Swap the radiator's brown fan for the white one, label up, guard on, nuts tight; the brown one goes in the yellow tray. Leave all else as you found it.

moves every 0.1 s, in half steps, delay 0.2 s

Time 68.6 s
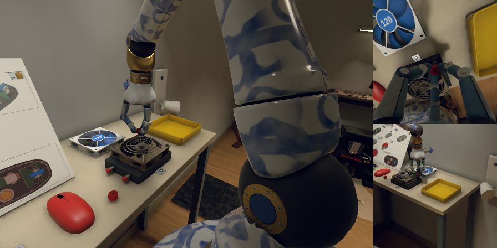C522 R472566392500600500597500526014t500484646i513508646m487506646e509463331

R500498500500384500500t500508496i489493493m511496494
R500498500500382500500t500509495i488492492m513495493
R500498500500380500500i487492492
R500498500498382499500m514495493
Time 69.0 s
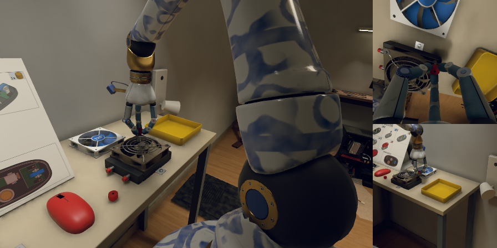C522 R472566392500600500544500590014t500485646i513508646m487507646e513463334

R500498500498382499500
R500498500500380500500e525504516
R498498499500382500500
R498498499498382499500
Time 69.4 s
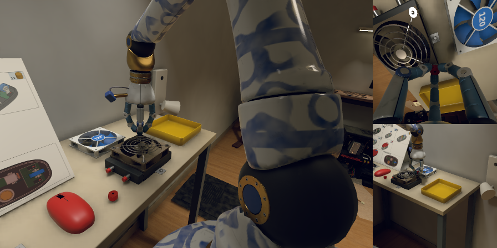C522 R472566392500600500457500591014t500485646i513508646m487507646e517464337

R498498499498380499500
R499498497500382500500
R499498497500382500500e526506519
R499498497500380500500
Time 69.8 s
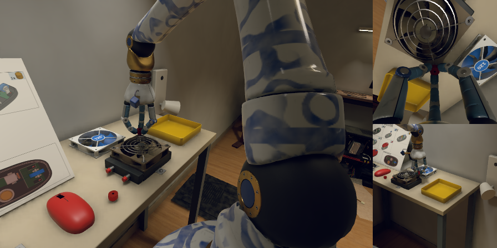C522 R472566392500600500403500524014t500485646i513508646m487507646e522465340

R500498500498380499500
R498498499498380499500
R498498499500382500500
R501498498500382500500
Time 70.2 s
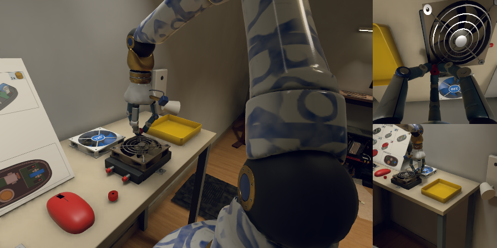C522 R472566392500600500421500439014t500484646i513507646m487506646e527467345

R501500498500380500500e531520523
R500500500500380500500
R500500500500382500500
R498498499500412500500
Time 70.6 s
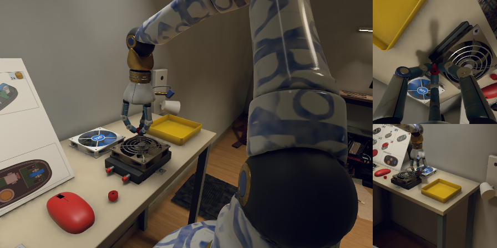C522 R472566392500600500498500400014t500485646i513507646m487507646e533471350

R500494500500462500500t500509496i487492493m514496493
R500486500
R500478500500500500500
R500480500
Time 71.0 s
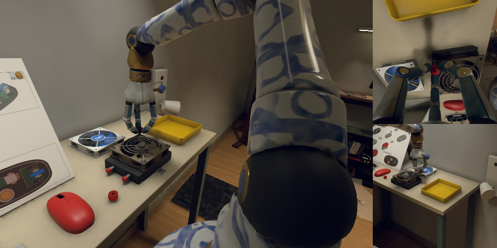C522 R472564392500600500537500407014t500485646i514507646m488508646e536473351

R500488500
hold
R500498500
Ri486493492m512494493
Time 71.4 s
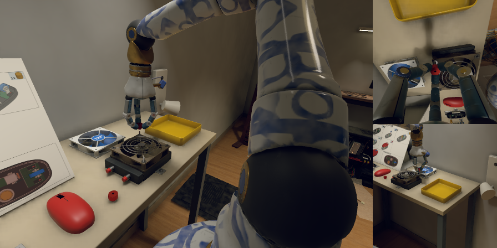C522 R472562392500600500537500407014t500485646i514507646m488508646e536472350

hold
hold
R499492513500506500500
R492482532500514500500
R487488551500520500500
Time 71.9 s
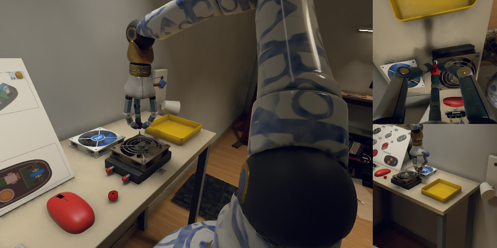C522 R472561392500600500537500407014t500485646i514507646m488507646e535472350

R483506565500526500500
R484536557502524501500i485494492
R491564533502516501500e486538535
R495576515e493536530
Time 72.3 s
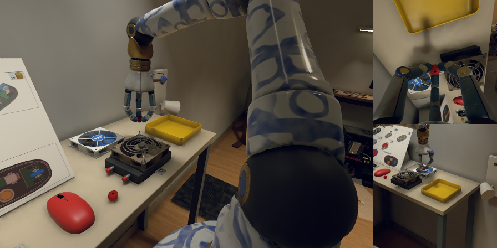C522 R469561404500600499521499402014t500485646i514507646m488507646e530478357

R499576506e493530523
R500558500e497520516
R501532498e498510508
R501514498e499504502
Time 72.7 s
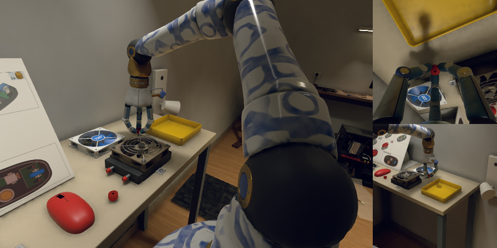C522 R469577407500600499516499401014t500485646i514508646m488507646e529485363

R499506497e500502500
hold
hold
Rt501507497
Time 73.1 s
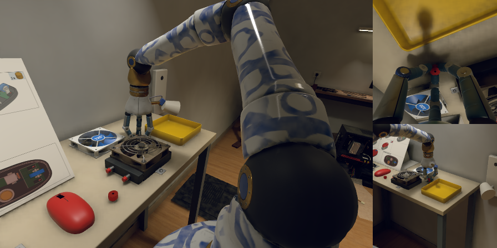C522 R469580407500600500516500401014t500485646i514508646m488507646e529486363

Rt500504499i493497497m506497497
Rt500500499i500500501m500500501
Rt500499500i501501500m499501500
Rt500498500i501501500m499501500
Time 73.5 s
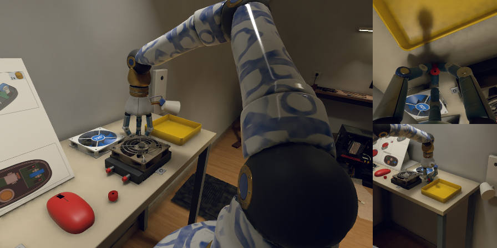C522 R469580407500600500516500401016t500484646i514508647m487507646e529486363

Rt500498500i501501499m499501499
Rt500497499i503501499m498502499
Rt500495500i505503500m495503500
Rm495503500
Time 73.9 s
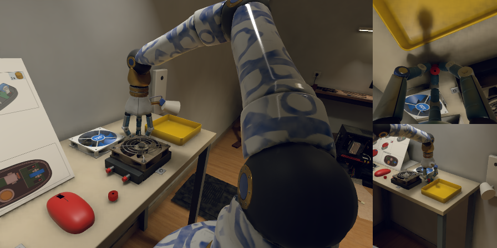C522 R469580407500600500516500401020t500482646i516509646m486509646e529486363

Rt500497501m496502501
hold
Rm498501501
Rm498501500
Rm498501500
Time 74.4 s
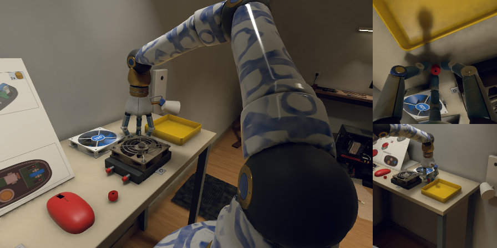C522 R469580407500600500516500401031t500477646i520512647m480512646e529486363

Rm498500500
hold
R500498500
R500482500
R500464500500502500500t500497500i502501500m498501500
R502452501501504498500t500492500i507504500m494504500
R502448501501508498500t500487500i511506500m489507500
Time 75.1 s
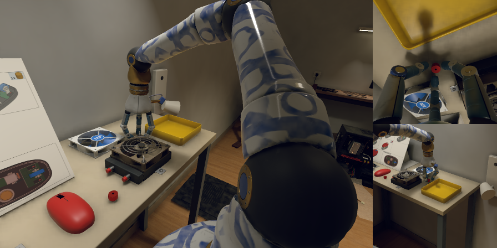C522 R468576407499600500516500401032t500476646i521512647m479512647e529484362

R500448500500510500500t500484500i514508500m486508500
R500452496500510500500t500483500i516509500m484509500
R502458486498514499500t500482500i516509500m484509500
R506464474498518499500t500482500i516510500m484510500
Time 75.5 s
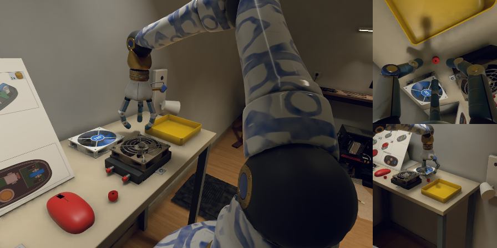C522 R469565406500600501509501400066t500459647i535520647m465520647e529479358

R510474465500520500500t500482500i516510500m484509500
R511482459500522500500t500483500i516510500m484509500
R511490454500524500500t500483500i516509500m484509500
R510496451498522499500t500483500i516509499m484509499
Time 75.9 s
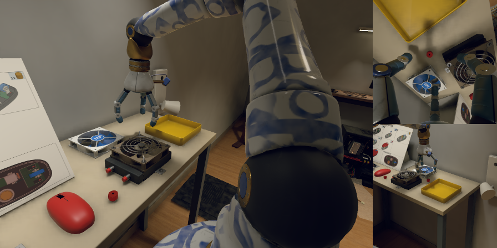C522 R470559399500600501494501400112t500436647i555532647m445532647e531472351

R511498448497524501500t500490500e510474469
R512500446497526501500t500494499e510472465
R513500444500526500500t500498500e506470459
R510500445500524500500
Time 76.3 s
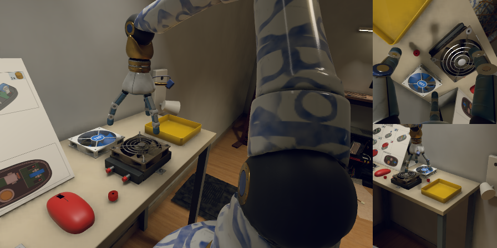C522 R472559388499600500476500403142t500420647i571541646m429541646e533466343

R511500454498520499500
R508498464498518499500
R506500468498516499500
R506502469498514499500
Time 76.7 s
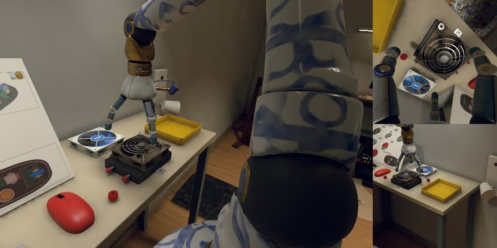C522 R474559378500600501460501408142t500418647i571541646m429541646e533460334

R505508476500510500500
R503512484499506502500
R503512493497504501500
R501508498498502499500
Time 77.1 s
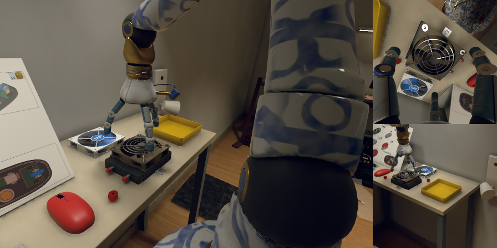C522 R475560373500600501453501412142t500418647i571541646m429541646e533458330

R500504500
hold
R500500500
hold
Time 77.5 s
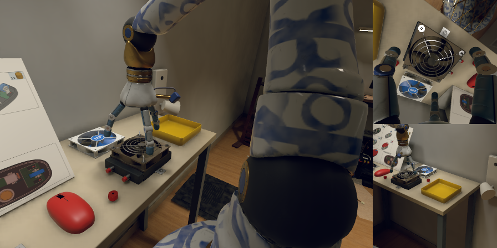C522 R475562372500600500452500412142t500418647i571541646m429541646e532459331

hold
R503516499
R504532500
R504538502
R502536501
R501532498
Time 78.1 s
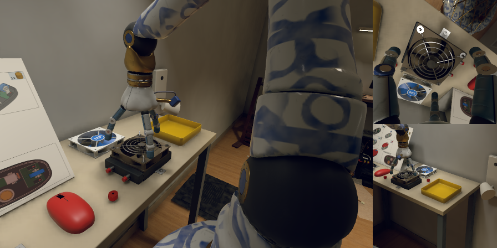C522 R476566372500600500452500412142t500418647i571541646m429541646e532460334

R501526498
R500514500
R500504500
hold
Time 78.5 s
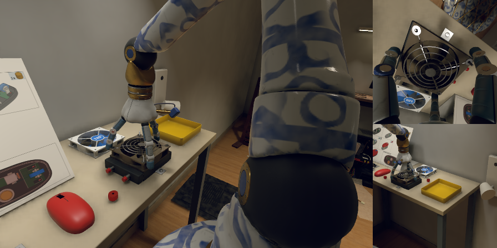C522 R476573372500600500452500412142t500418647i571541646m429541646e531462337

Rt500503499i497498500m504498500
R500500500t500508499i492495500m508495500
Rt500512500i490494500m511494500
Rt500506501i499499501m502499501
Rt500502503i494497504m507496504
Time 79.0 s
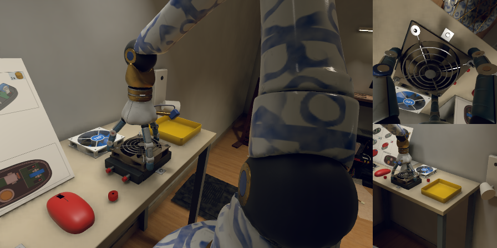C522 R476573372500600500452500412138t500424646i567538646m433538646e531462337

Rt500506503i486493505m514493505
Rt500508503i482491505m518491505
Rt500509502i484492504m516492504
hold
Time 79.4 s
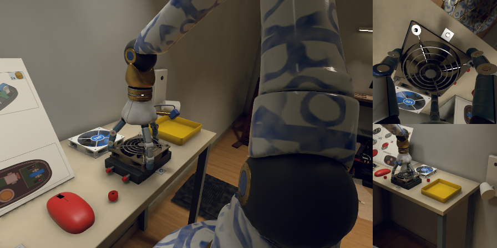C522 R476573372500600500452500412134t500425648i566537648m435537647e531462337

Rm516493503
hold
R500498500i484493503
R500478500
R500456500
R502446501
R500444504
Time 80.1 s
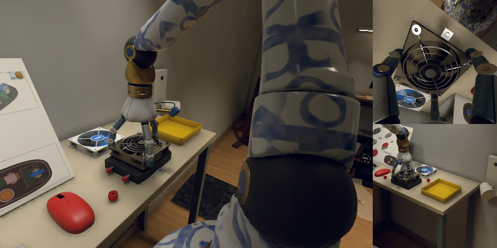C522 R476568372500600500452500412134t500425648i566537648m435537647e532460334

R505454518
R512468535
R519484553
R521494567e516522541
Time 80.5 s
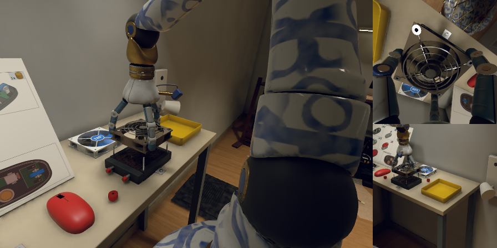C522 R477558376500600500452500412134t500426648i566537648m435537647e533458330

R524500580
R528500586502502501500i483494504m517494504
R529500589
R531500590
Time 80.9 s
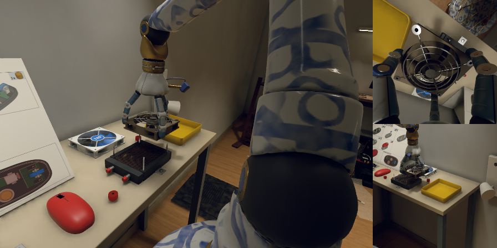C522 R483558392499600500452499412134t500426648i566537648m435537647e537464340

R528500591
R527498588
R528500586503502499500
R528506582
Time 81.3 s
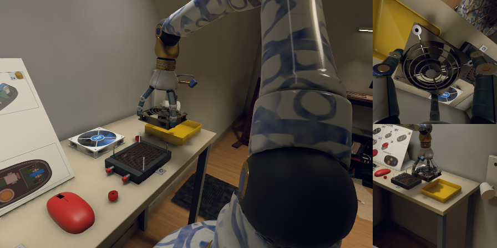C522 R490558412499600499452499413134t500426648i566538648m435537648e538472351

R522520570
R516536556e501546540
R508540530
R502534510
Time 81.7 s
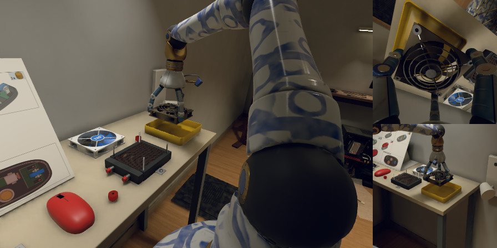C522 R495562427500600500451499413134t500426648i566538648m434537648e537482360

R498520499
hold
hold
R501498498
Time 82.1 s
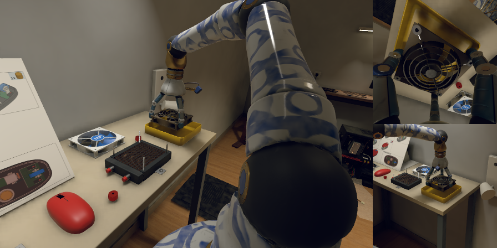C522 R495567428500600500451500413134t500426648i566538648m434537648e538485362

Rt500507502i482494504m518494503
hold
R500500500
R503506495500496500500
R505514489498492499500
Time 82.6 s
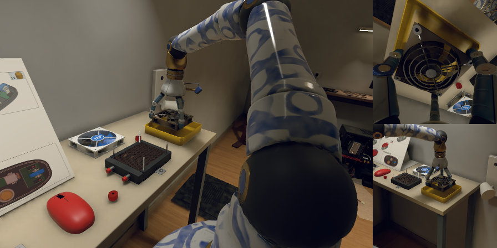C522 R495568428500600501451500413134t500426648i566538648m435537647e538484362

R504522491
R502530496500498500500
R501534498
R500532500
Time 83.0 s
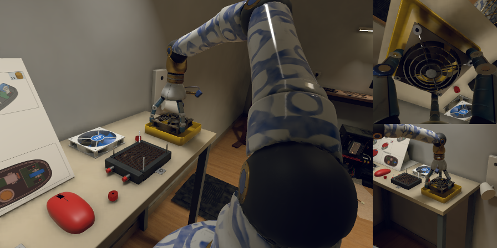C522 R496573427500600500454500411134t500426648i566538648m435537647e539485363

R498524499
R498516499
hold
hold
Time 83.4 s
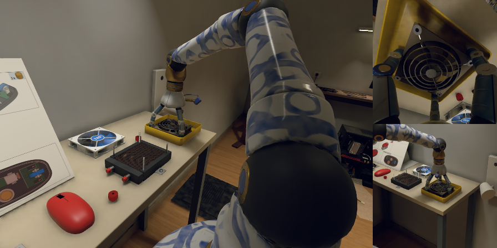C522 R496578427500600500454500411134t500426648i566538648m435537647e538487364

Rt501506501i481494504m518495503
hold
R500502500t500504501i486495503m514496503
Rt500501500i495498501m505498501
Rt500499500i501500500m499500500
Rt500499500i501501500
Rt500498501i501501501m499501501
hold
R500494500
R500464500
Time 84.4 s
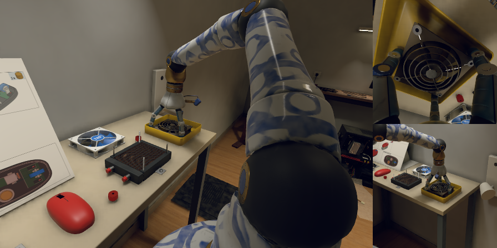C522 R496579427500600500454500411140t500423648i569540647m432539647e538487364

R500432500t500498500m499501500
R494416495t500497499i501500500
R483420490t500497498i502501499m498501499
R460444477t500497498m498501499
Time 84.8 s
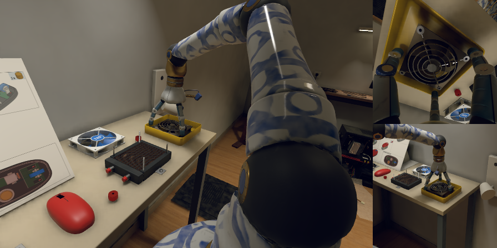C522 R496569427500600500454500411142t500422649i568539648m431539648e538483361

R437470464
R419488451i501501499
R407496443e461492493
R402500441e459496494
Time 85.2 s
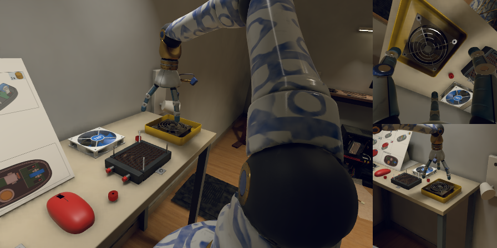C522 R486558421500600500454500411142t500419647i570540647m430540647e532478357

R398500439e451498492
R397500438e446502492
R398500439
R406500442
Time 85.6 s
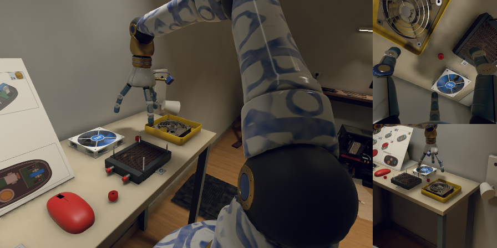C522 R464558408500600500454500411142t500418647i571541647m429540647e521478356

R416502449
R424514455
R436528461
R463538476
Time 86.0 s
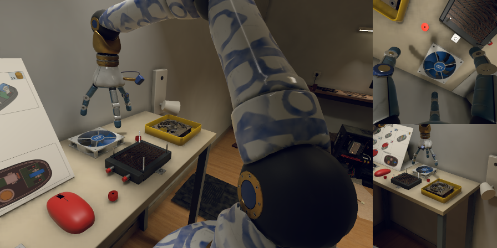C522 R444559396501600500454500411142t500418647i571541647m429540647e509480354

R488542492
R500530500
R500516500
hold
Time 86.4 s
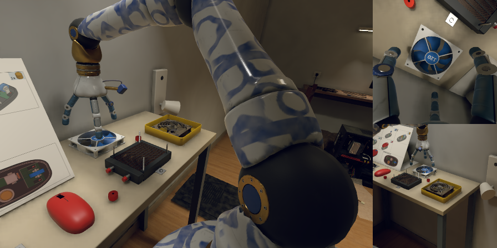C522 R437567392501600500454500411142t500418647i571541646m429540647e505483355

hold
hold
R502518501
R502536501
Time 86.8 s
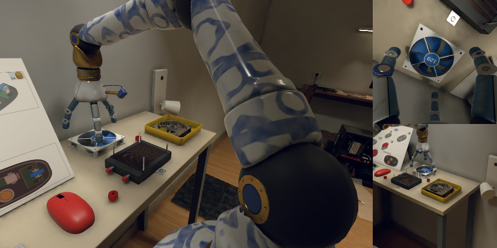C522 R437568392500600500454500411142t500418647i571541646m429540647e505484355

R502542501
R500540500
R500536500
R501528498
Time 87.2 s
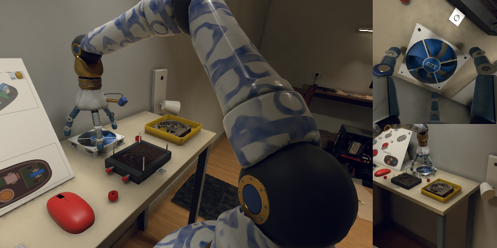C522 R437577392500600500454500411142t500418647i571541646m429540647e504486357

R501516498
R500504500
hold
Rt500503500i497498500m503499500
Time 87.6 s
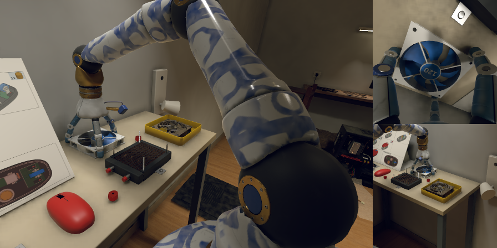C522 R437581392500600500454500411142t500418647i571541646m429540647e504488358

Rt500509500i493496500m507496500
Rt500512500i490494500m510494500
Rt500506501i499499501m501500501
Rt500501502i493496503m507497503
Rt500505503i486493505m514493505
Rt500507503i483491505m517491505
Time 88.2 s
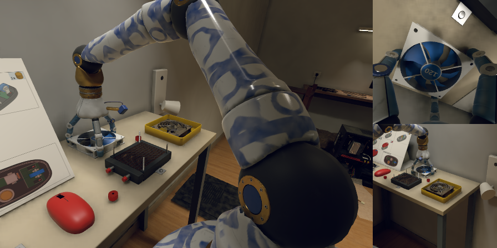C522 R437581392500600500454500411137t500426647i567539646m433539646e504488358

Rt500508502i484493504
Rm516493504
hold
Ri484494503m515494503
R500498500
R500482500
R500460500e513486495
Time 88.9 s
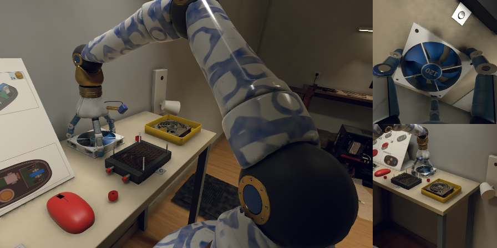C522 R437580392500600500454500411133t500427648i566537648m435536648e504488358

R502430501i483495503m516495503e516478490
R507410499
R529418485
R555438473500502500500
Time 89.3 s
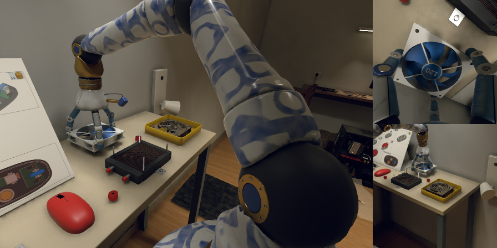C522 R438569392500600500454500411133t500427649i566537647m434536648e507483355

R577464463
R589486456m517496504
R601496450498502499500
R603498449
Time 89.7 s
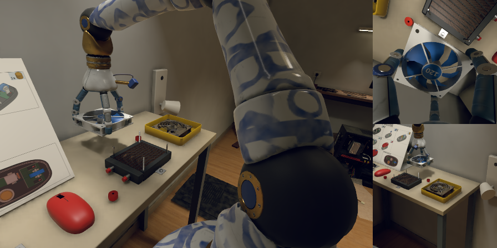C522 R450558386499600501453500412133t500427649i565537647m434536648e520469346

R590500454t500505501i482495504m518496503e552458441
R572504465
R551510476
R533516482498502499500i482495504
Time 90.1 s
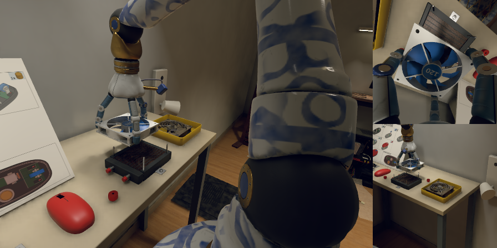C522 R470558376499600501453500412133t500428649i566537647m435537648e531459332

R516514490
R505506498t500504501i481495504
hold
R500500500
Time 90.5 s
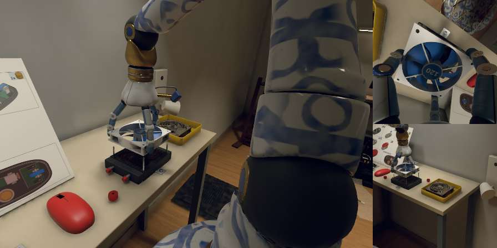C522 R476561372499600500452500412133t500428649i566538647m435537648e533458330

Ri481496504
Rm517496504
hold
R501504503t500503501
R500510504
R501514503m518497504
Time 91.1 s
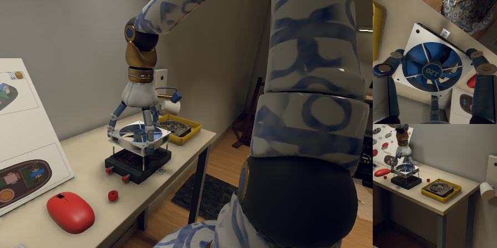C522 R476561372500600500452500412133t500428649i565538648m434537648e533458331

R502516501m518497503
R500522500
R500526500
R500528500
